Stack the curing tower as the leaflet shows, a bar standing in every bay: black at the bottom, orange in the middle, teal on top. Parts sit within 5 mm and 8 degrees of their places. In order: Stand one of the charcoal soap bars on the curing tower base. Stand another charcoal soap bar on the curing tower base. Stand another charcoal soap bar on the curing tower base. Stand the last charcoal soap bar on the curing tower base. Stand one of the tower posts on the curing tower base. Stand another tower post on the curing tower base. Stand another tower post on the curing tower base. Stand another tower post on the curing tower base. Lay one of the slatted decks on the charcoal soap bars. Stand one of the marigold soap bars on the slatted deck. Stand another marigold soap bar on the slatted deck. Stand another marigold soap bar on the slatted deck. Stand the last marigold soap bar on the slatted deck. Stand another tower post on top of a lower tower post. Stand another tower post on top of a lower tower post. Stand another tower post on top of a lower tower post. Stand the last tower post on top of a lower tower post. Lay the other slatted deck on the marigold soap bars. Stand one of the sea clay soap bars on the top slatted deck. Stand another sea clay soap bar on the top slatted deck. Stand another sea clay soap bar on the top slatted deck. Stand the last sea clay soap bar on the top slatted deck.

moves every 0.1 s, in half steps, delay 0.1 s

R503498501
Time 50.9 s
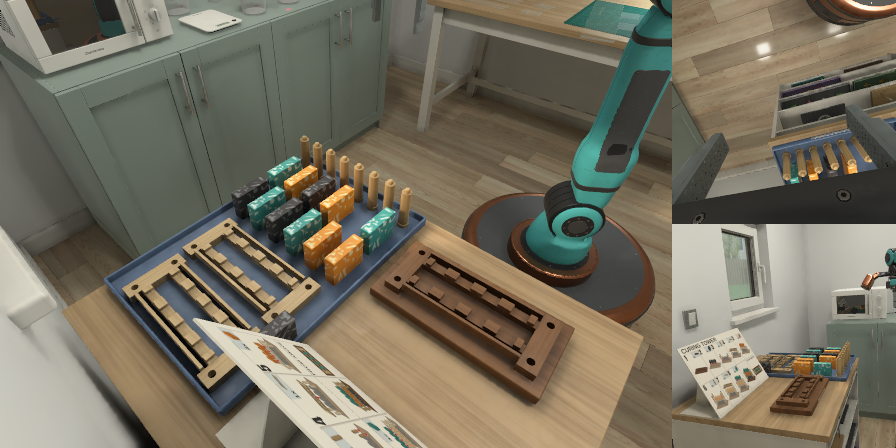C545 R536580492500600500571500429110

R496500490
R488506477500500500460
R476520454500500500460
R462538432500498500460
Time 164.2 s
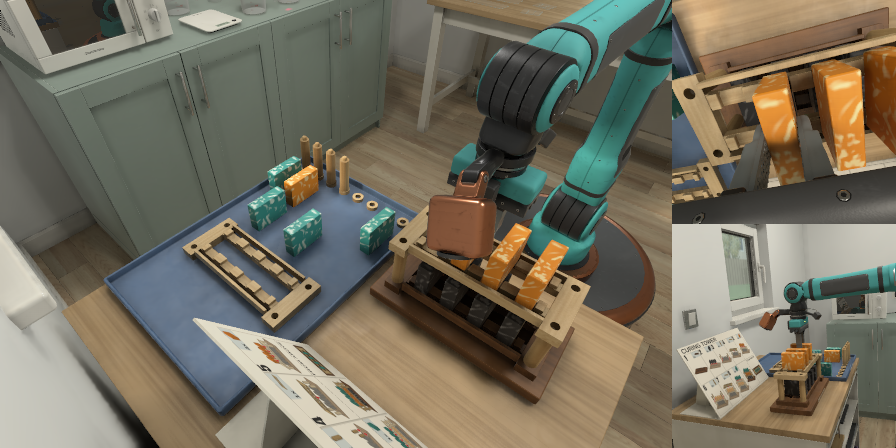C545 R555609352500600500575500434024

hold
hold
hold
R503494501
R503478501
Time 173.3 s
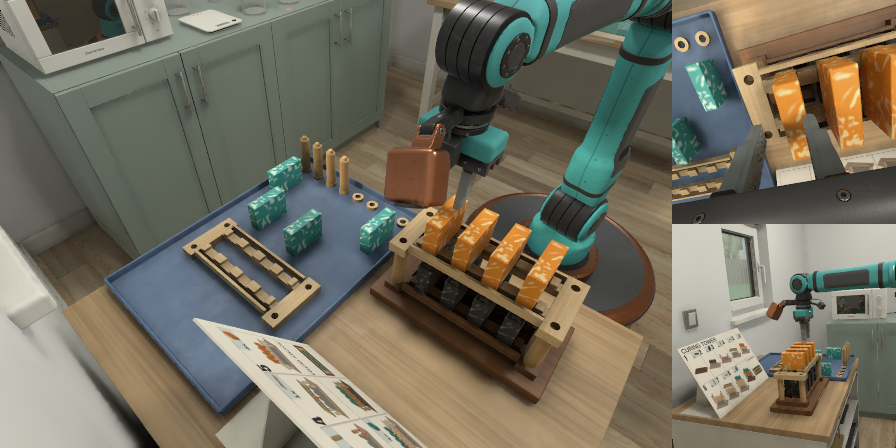C545 R543600364500600500572500431035

R445496608500534500500
R442504615501536502500
R441510616503534501500
R444516616501534502500
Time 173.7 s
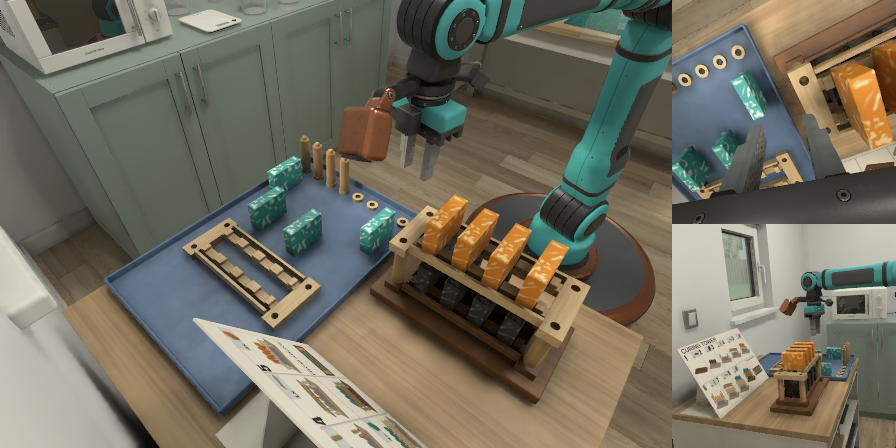C545 R533600382500600499557499418035

R444520616501532502500
R442524615501532502500
R444528614503532501500
R443534612502532499500
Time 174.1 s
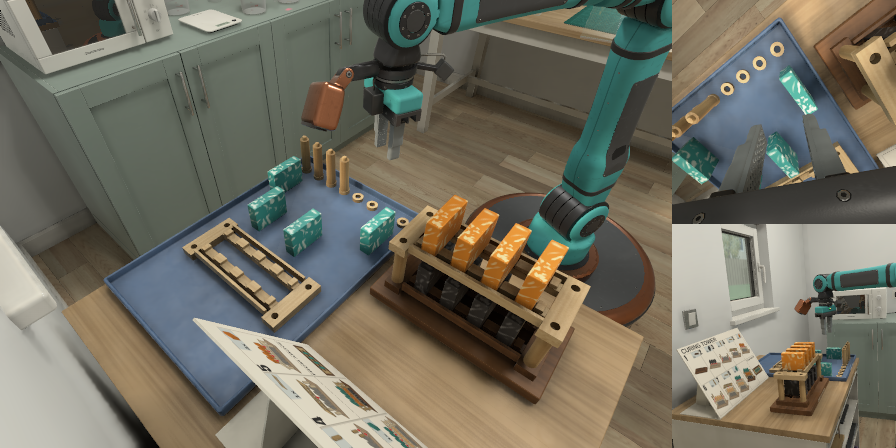C545 R523604402500600499539499408035

R445540611500532500500
R445546608501532502500
R449554603501532502500
R455564593503532501500
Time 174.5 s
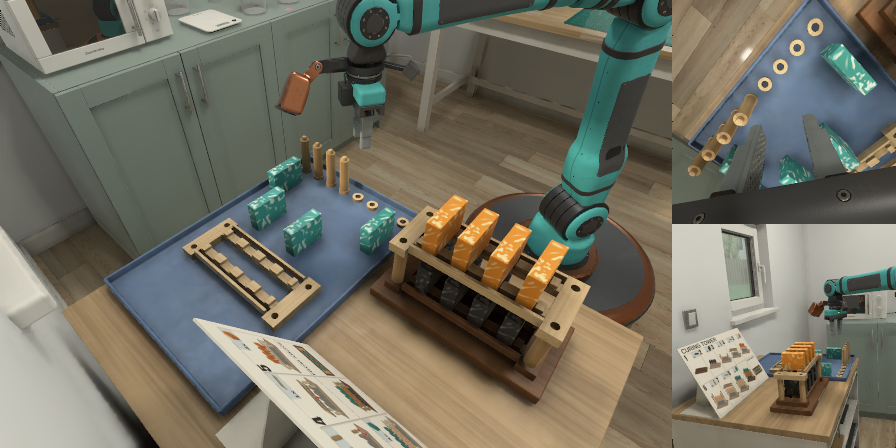C545 R513611421500600499521499402035

R462574581503528501500
R473570555503520501500
R487556532
R496532512
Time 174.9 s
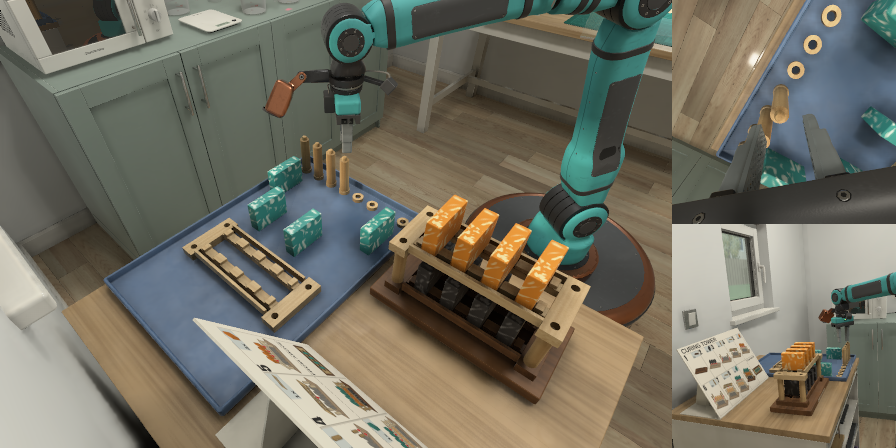C545 R506623433500600500505500400035

hold
hold
R503498501
hold
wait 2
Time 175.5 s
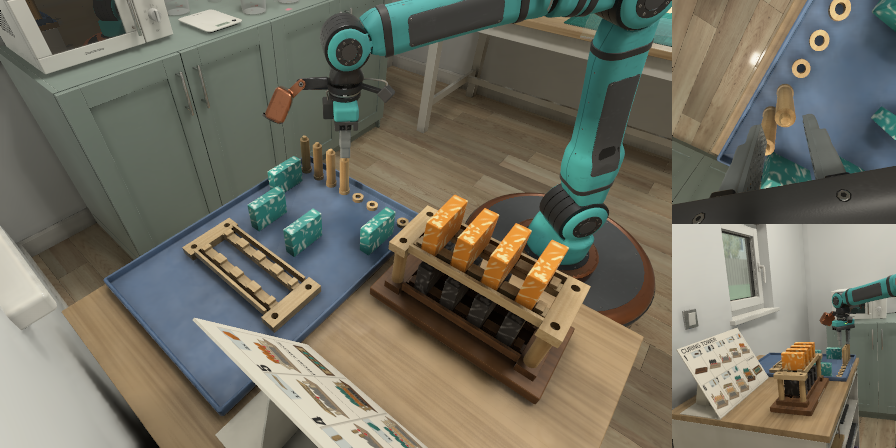C545 R506626434500600500505500400035

hold
R503496498
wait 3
R503514501
R503530501
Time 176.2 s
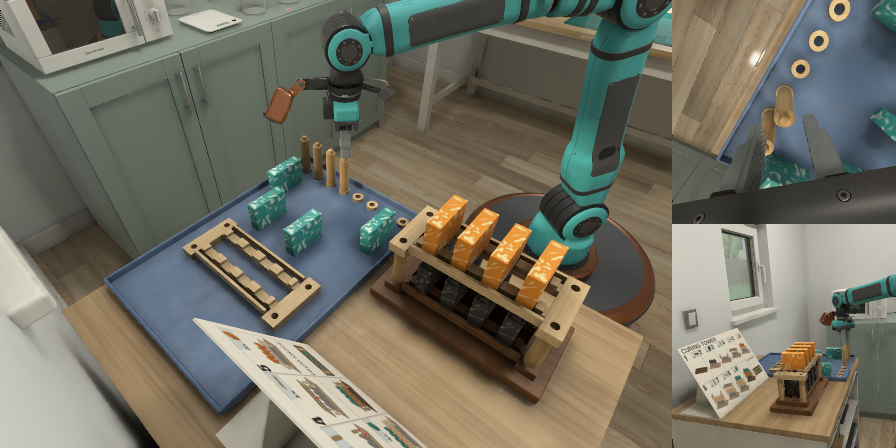C545 R506626434500600500505500400035

R503550501
R502558499
R504552500
R504538500
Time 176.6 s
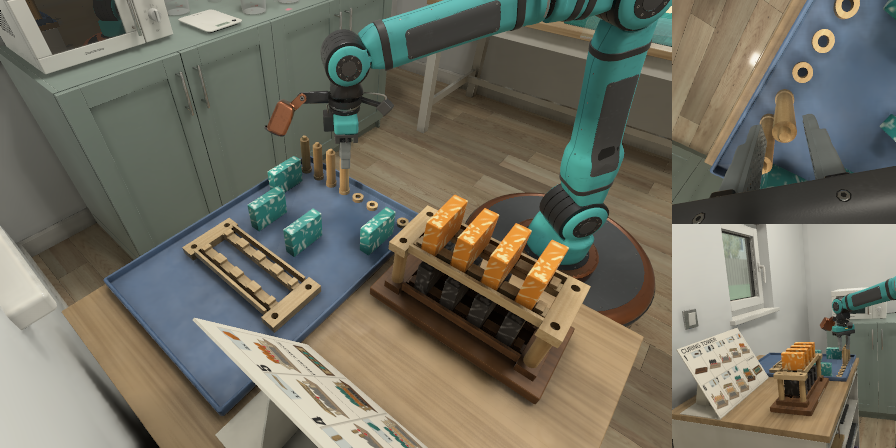C545 R506635434500600500505500400035

R503518501
hold
R502500499
R503498501500500500464
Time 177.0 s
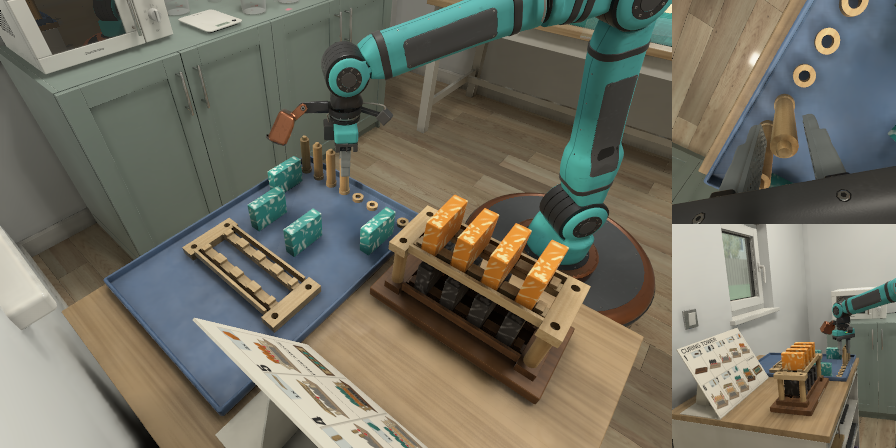C545 R506639434500600500505500400035

hold
hold
hold
hold
hold
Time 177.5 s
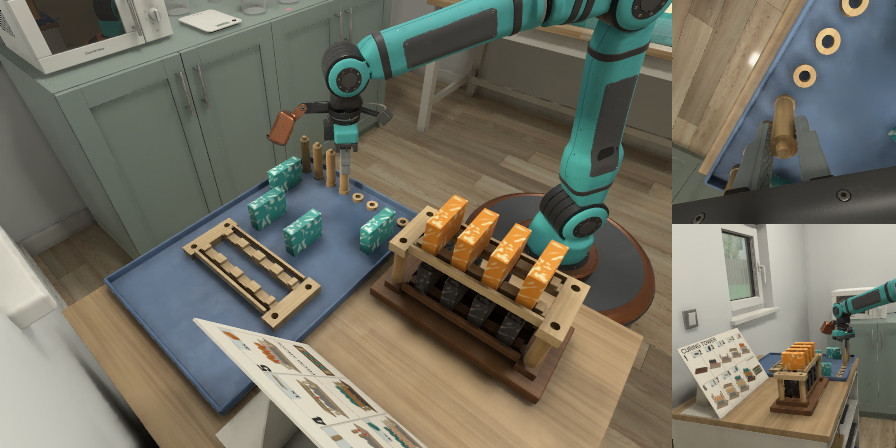C545 R506639434500600500505500400021

R503494498
R503478498
R504458495
R514428481
R526408462
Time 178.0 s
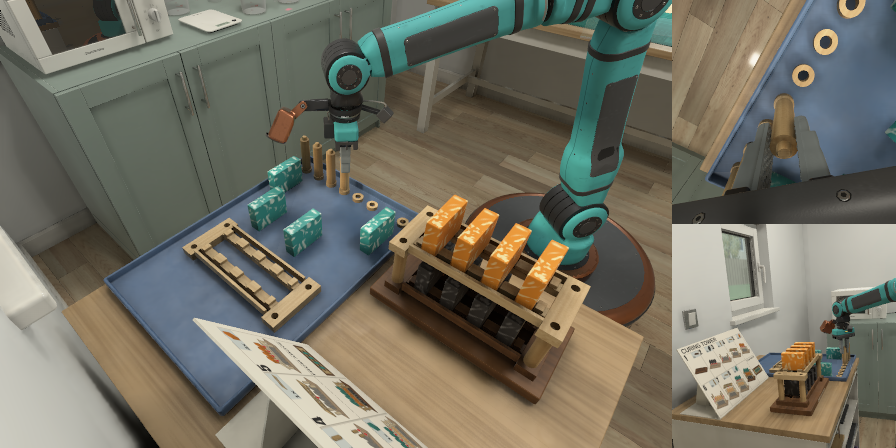C545 R506636434500600500505500400021

R540398439
R549400424
R554406414
R558412409
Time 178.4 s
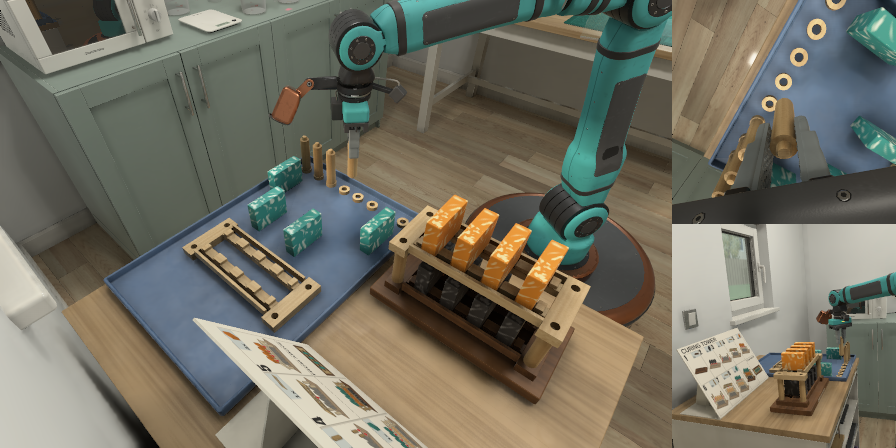C545 R511621425500600501505501400021

R560416408
R562420404
R563424401
R564428400
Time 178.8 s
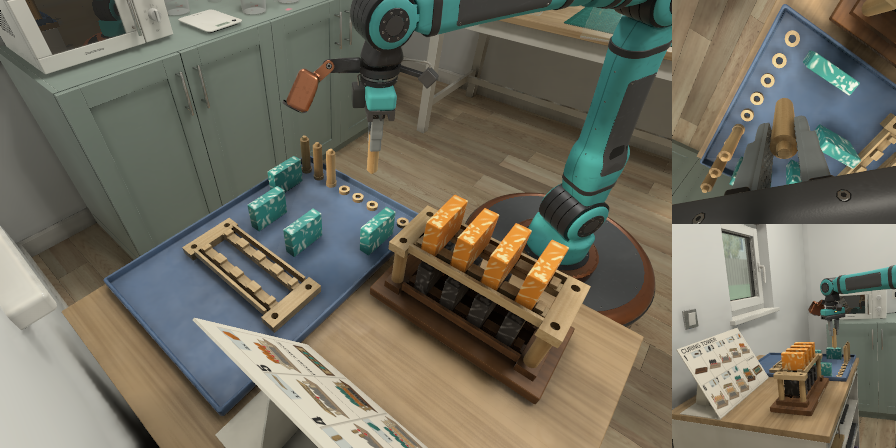C545 R521606410500600501505501400021

R566430399
R565432397498498501500
R567436396
R566440394
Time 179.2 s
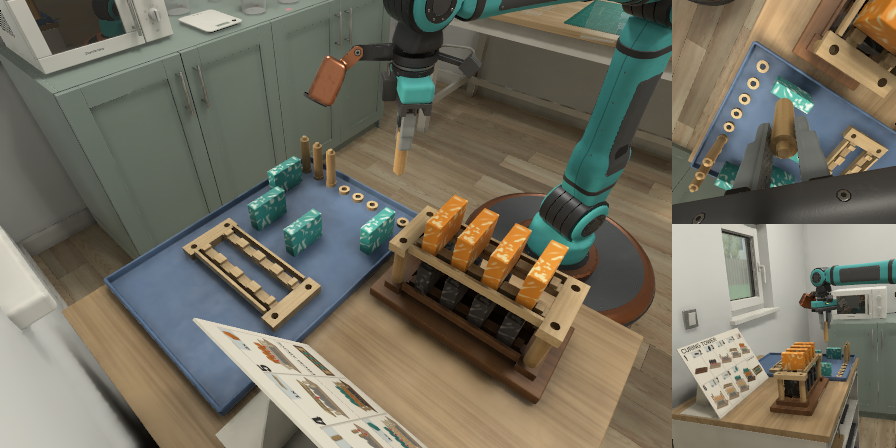C545 R532595392500600501505501400021

R567444393
R568448391
R570452390
R570456390
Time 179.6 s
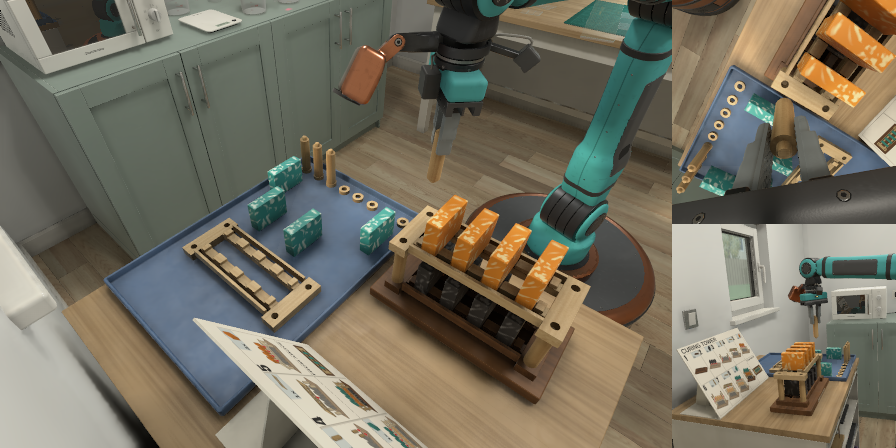C545 R543585374499600501506501400021

R571462388
R570468387
R572476386
R571486384
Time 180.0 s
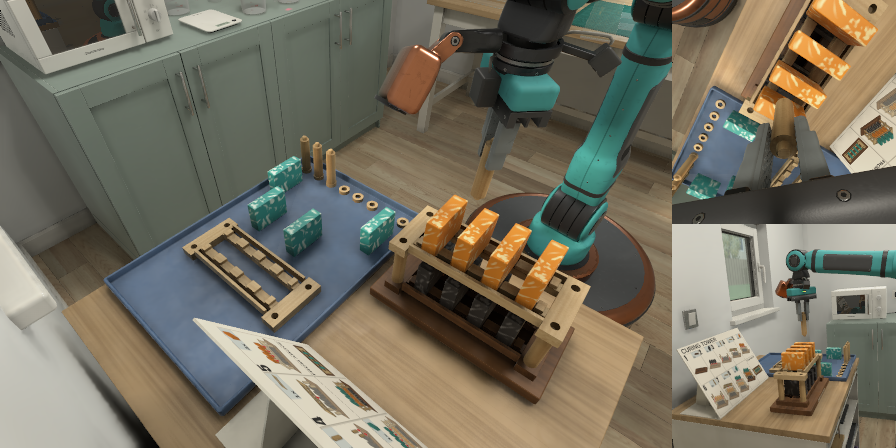C545 R555578355499600501506501400021

R572500386499498498500
R570516387
R566542394
R560564405
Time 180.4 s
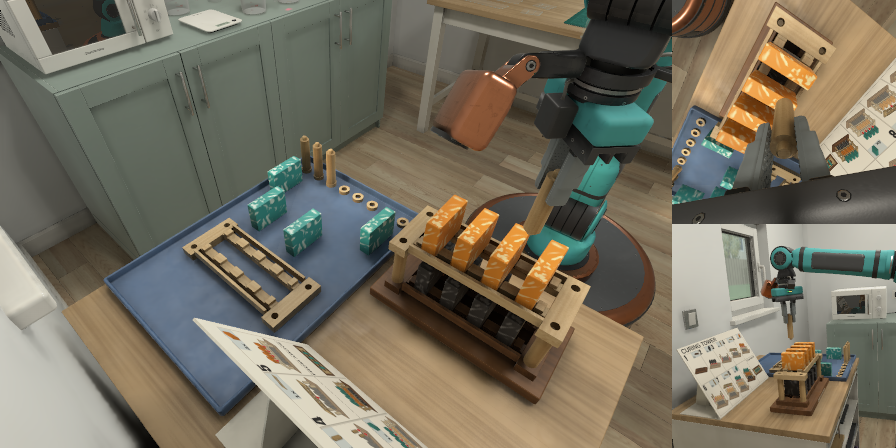C545 R567578335499600501507501400021

R547588428
R532602449
R518594472
R509572487
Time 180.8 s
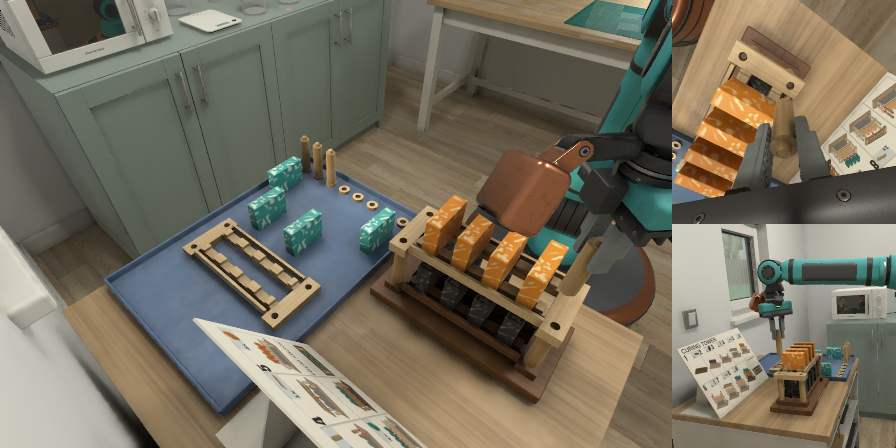C545 R576591321500600501507501400021

R503540498
R501516502
hold
hold
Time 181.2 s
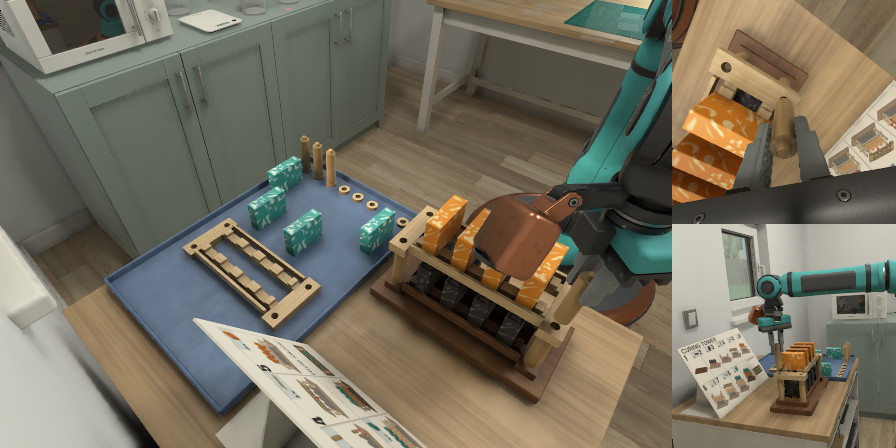C545 R577601319500600500507500400021

hold
hold
R499498503
R498498504
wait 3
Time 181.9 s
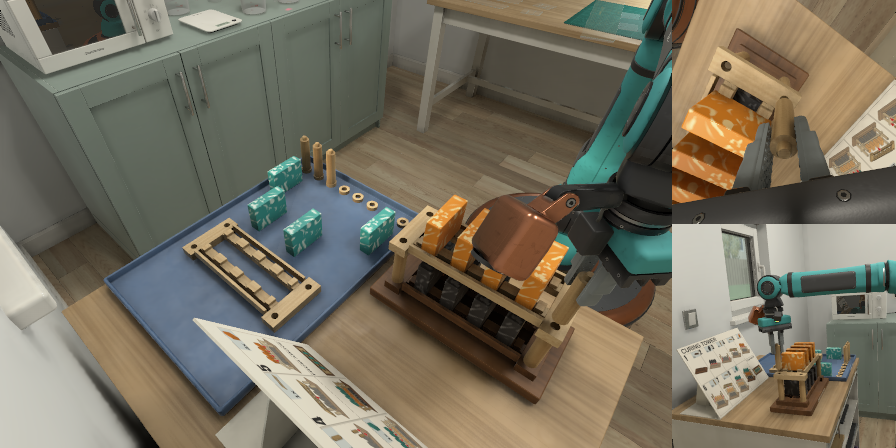C545 R576601319500600500507500400021

R501504502
R501512502
R501516502
R501516502
R501516502
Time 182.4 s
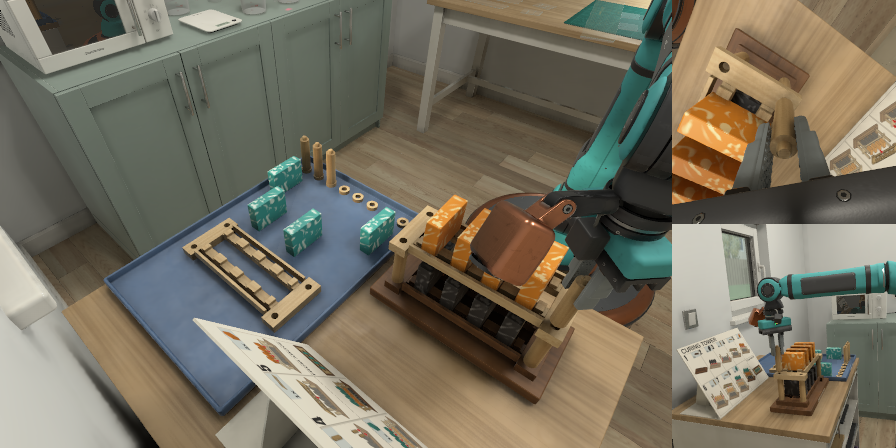C545 R576603319500600500507500400021

R502516503
R502512503
hold
hold
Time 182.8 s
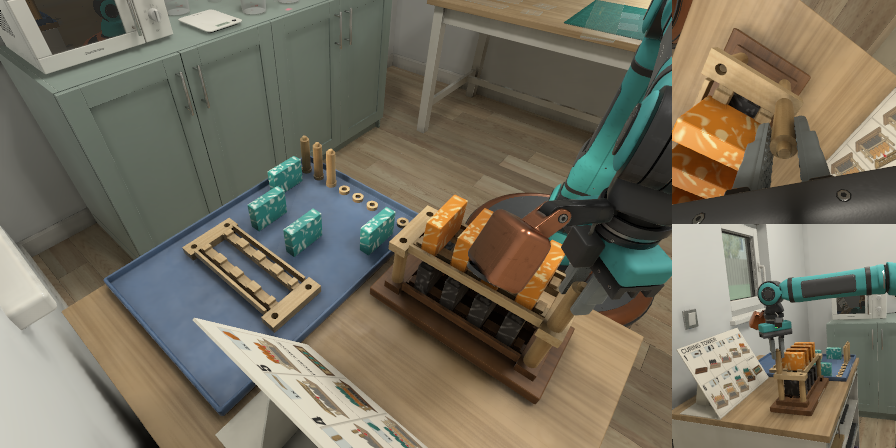C545 R576606319500600500507500400021

hold
R501498502500500500514
hold
hold
hold
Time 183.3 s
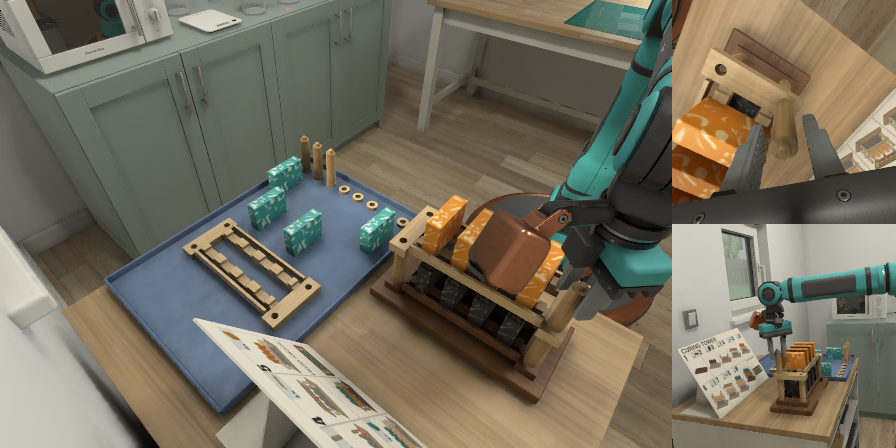C545 R576606319500600500507500400035

R499488503
R499472503
R499446503
R499424506
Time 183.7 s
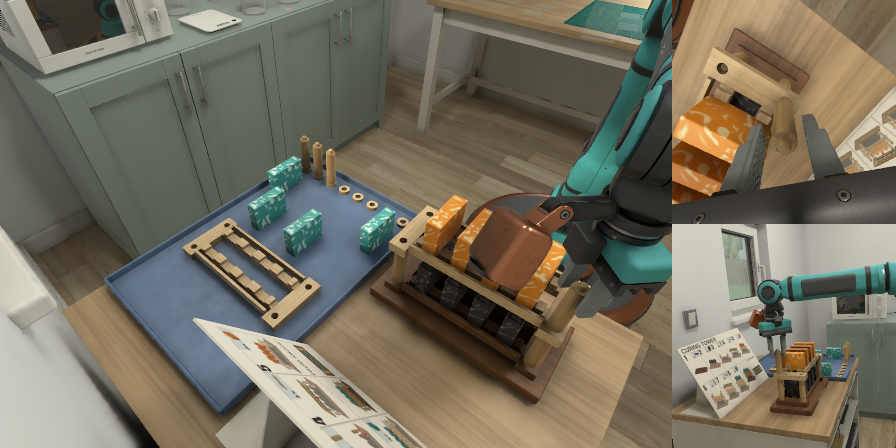C545 R576604319500600500507500400035

R488418522
R473432548
R456456576
R441478597
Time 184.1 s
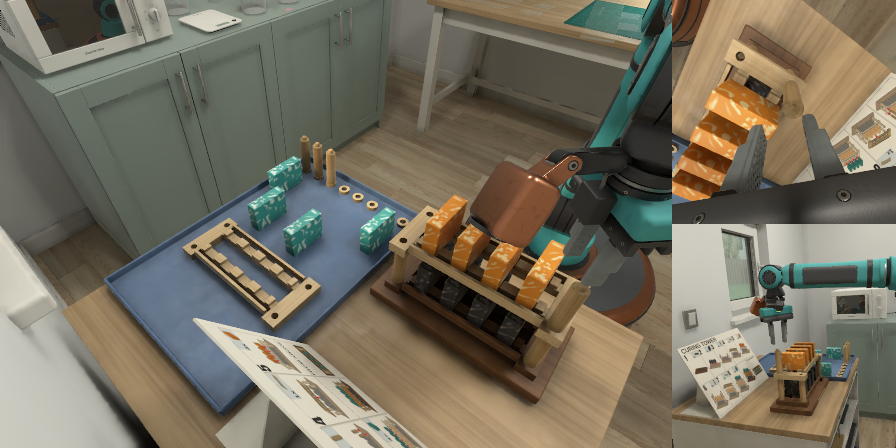C545 R574592323500600500507500400035

R432494609
R430506613
R431514615
R430520613
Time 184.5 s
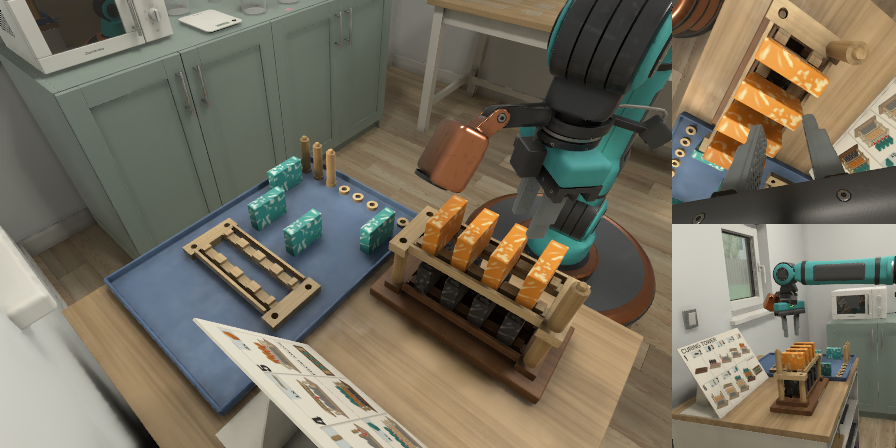C545 R562591341500600500507500400035

R430522613
R430524613501502502500
R431528612
R431528612
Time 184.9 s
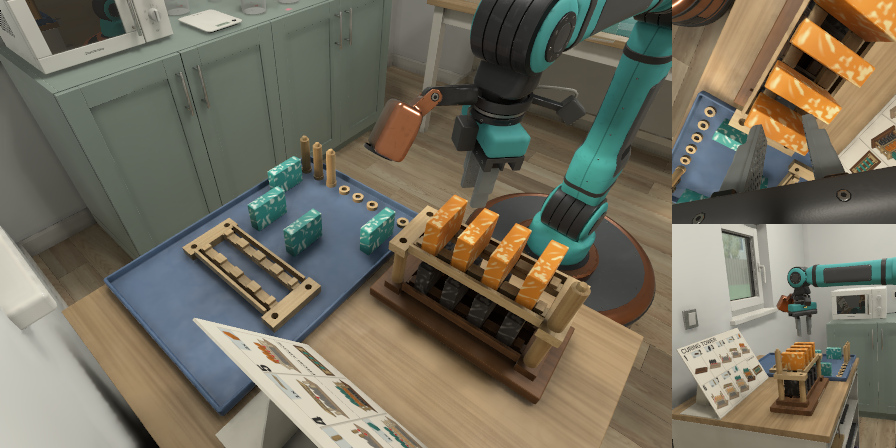C545 R550595360500600500506500400035

R433530611
R432532609
R432534609
R432534609
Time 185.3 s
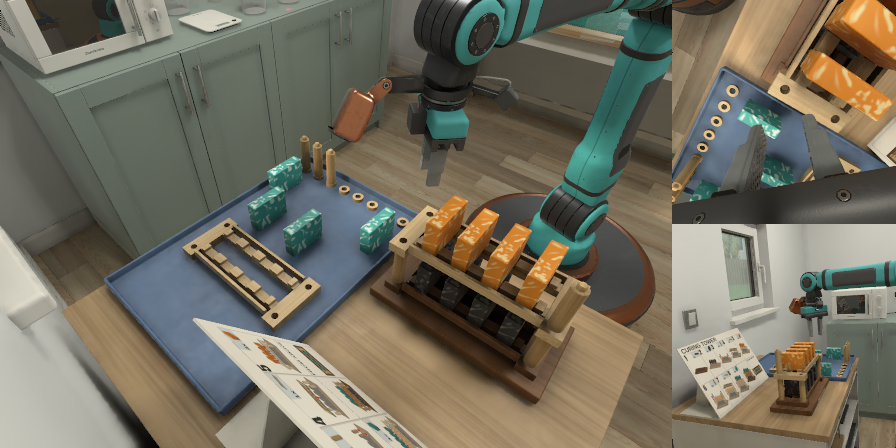C545 R538601379500600500506500400035

R432536609
R433536611
R432536609
R434538608
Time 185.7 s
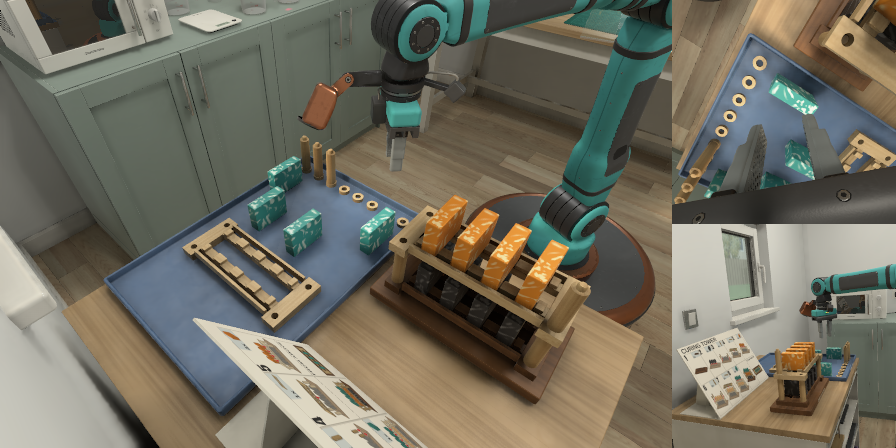C545 R526607398500600500506500400035

R434538608
R433540607500502500500
R434540608
R434542606
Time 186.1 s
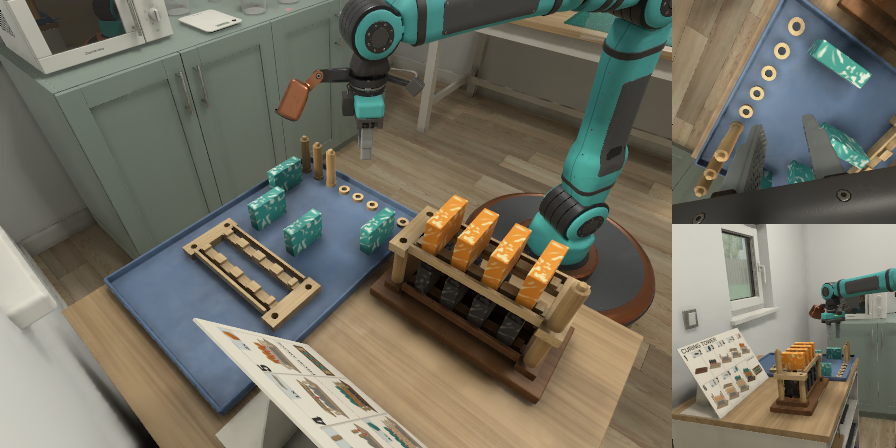C545 R514614416501600499505499400035

R436544605
R438544601
R445540589
R458534569
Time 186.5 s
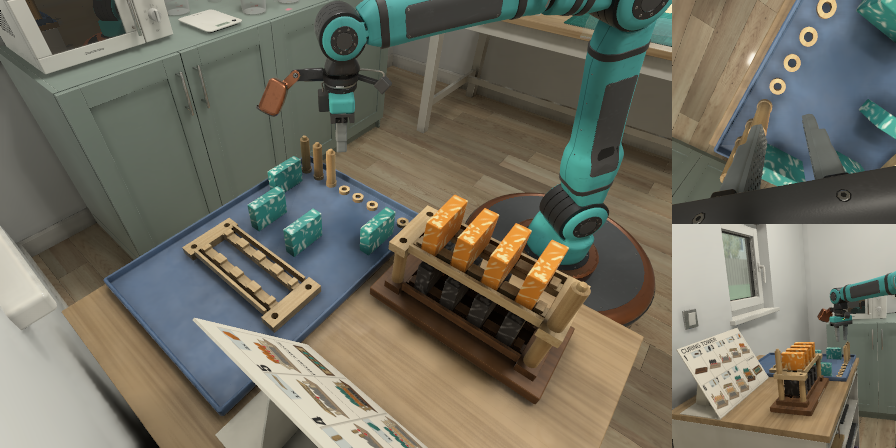C545 R503622434501600499505499400035

R476522544
R490512521
hold
hold
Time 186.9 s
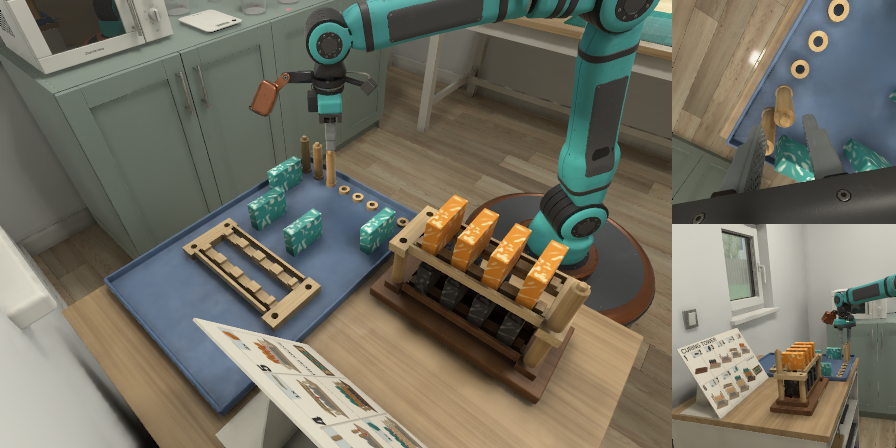C545 R498626441501600499505499400035

R503496501
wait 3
R505496497
hold
hold
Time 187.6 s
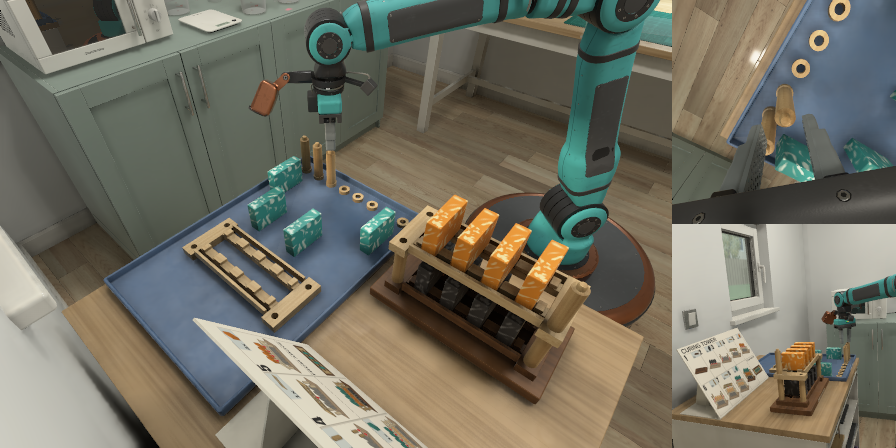C545 R498626441500600500505500400035

hold
hold
R503512501
R503530501
R503550501
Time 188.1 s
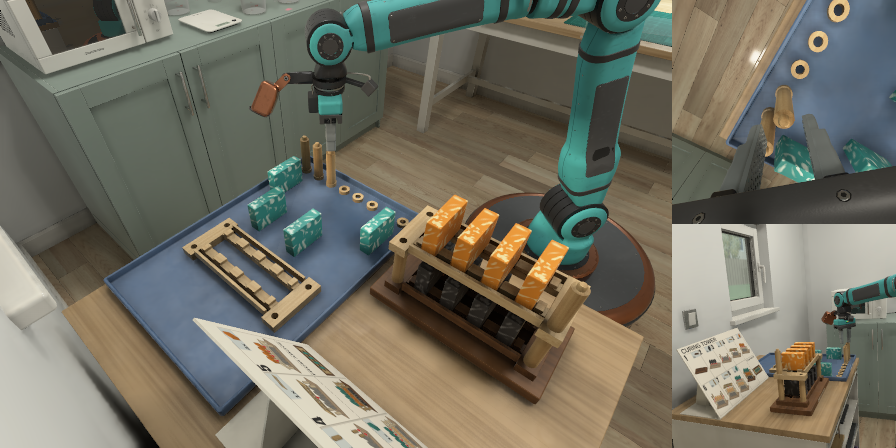C545 R498627441500600500505500400035

R503558501
R502550499
R503538501
R502518499
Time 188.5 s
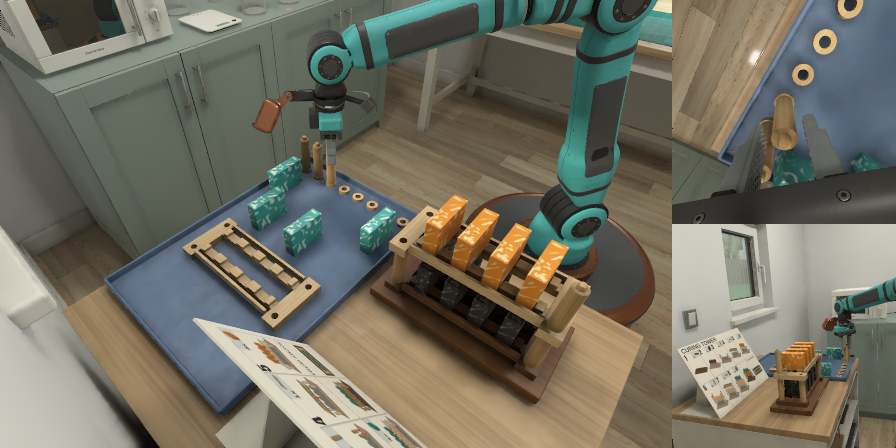C545 R498637441500600500505500400035

hold
hold
R503498501501500502465
hold
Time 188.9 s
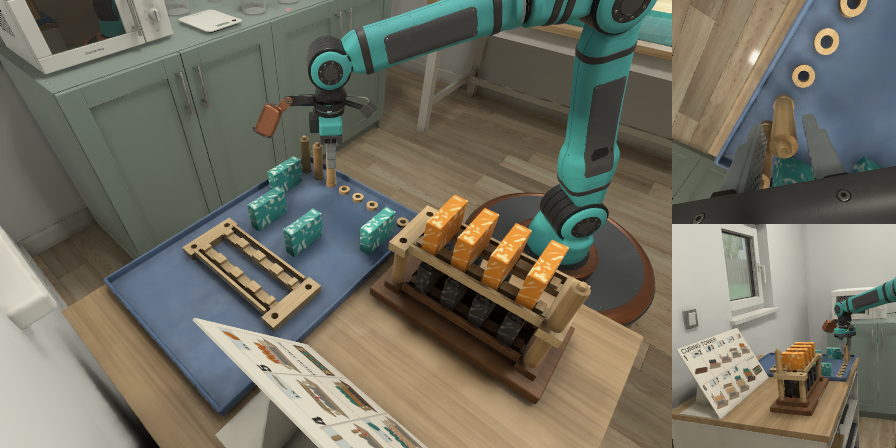C545 R498639441500600500505500400035

hold
hold
R503494501
R503480498
R507460493
